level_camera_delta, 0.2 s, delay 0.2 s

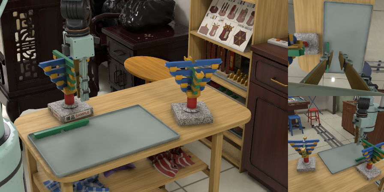R -242 741 1590, 1 100 0, 45 -1 -89, 28. Base. Camera 923, 0 43 90, 100 1 0

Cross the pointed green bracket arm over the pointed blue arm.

R412554496500493502501 B500500500
